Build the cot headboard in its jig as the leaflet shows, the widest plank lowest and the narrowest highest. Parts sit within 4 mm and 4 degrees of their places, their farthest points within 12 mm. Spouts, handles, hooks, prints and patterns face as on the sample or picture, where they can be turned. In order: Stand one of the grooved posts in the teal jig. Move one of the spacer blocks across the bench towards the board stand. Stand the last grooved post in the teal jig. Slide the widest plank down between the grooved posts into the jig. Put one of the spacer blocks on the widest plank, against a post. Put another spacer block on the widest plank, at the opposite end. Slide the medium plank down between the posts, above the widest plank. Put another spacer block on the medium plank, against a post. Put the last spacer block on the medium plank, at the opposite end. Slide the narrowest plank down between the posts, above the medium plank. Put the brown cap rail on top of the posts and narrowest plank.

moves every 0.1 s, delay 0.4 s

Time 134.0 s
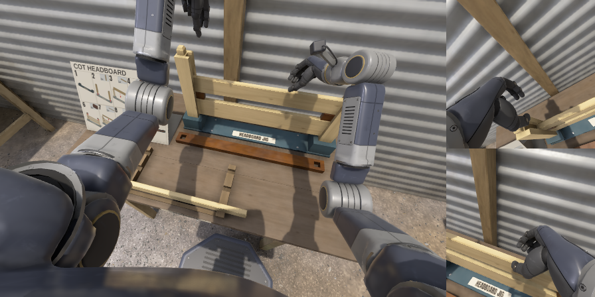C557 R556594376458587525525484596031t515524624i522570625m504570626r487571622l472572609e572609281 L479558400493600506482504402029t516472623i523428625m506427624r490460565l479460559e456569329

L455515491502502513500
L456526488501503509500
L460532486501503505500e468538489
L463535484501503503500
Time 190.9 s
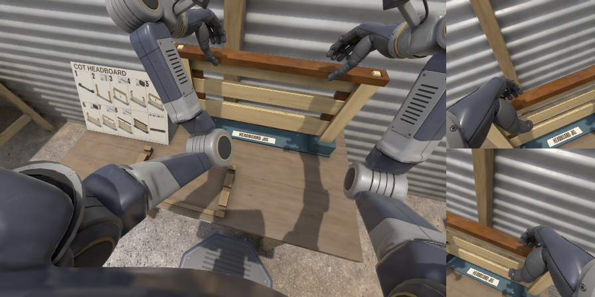C557 R567565351464589528524479595062t515508624i521585626m504586625r488587621l472589609e583598285 L494565369546586521478534409063t515492625i521414625m504414625r487414622l473413609e491596306

hold
hold
L499499499
hold
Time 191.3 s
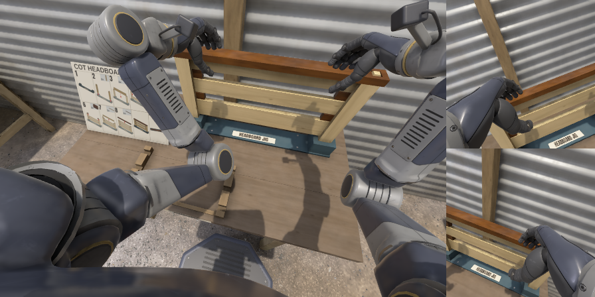C557 R565564343465588531523476594062t515508624i521585626m504586625r488587621l473587610e583601284 L492564361548583528479543412063t515492625i521414625m504414625r487414622l473412609e491600303

hold
hold
hold
hold
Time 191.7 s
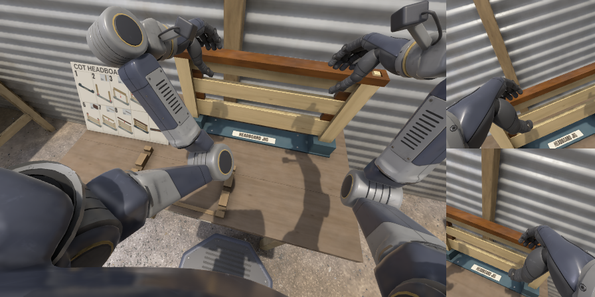C557 R565565343465588531523476594062t515508624i521585626m504586625r488587621l473587610e583600284 L492564361548583528478542412063t515492625i521414625m504414625r487414622l473412609e491600303

hold
hold
hold
hold
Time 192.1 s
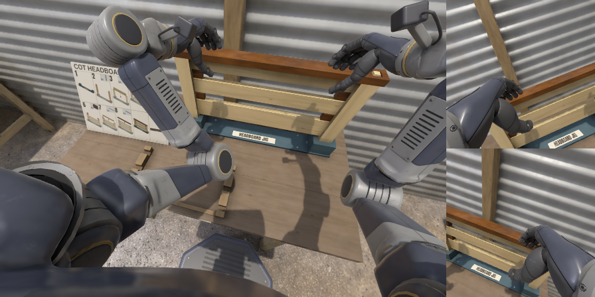C557 R565565343465588531523476594062t515508624i521585626m504586625r488587621l473587610e583600284 L492564361548583528478542412063t515492625i521414625m504414625r487414622l473412609e491599303

hold
hold
hold
hold
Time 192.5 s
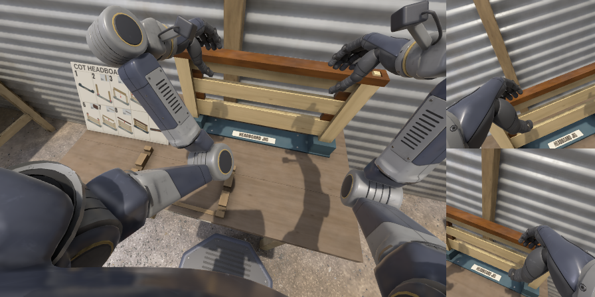C557 R565565343465588531523476594062t515508624i521585626m504586625r488587621l473587610e583600284 L492564361548583528478542412063t515492625i521414625m504414625r487414622l473412609e491599303

done
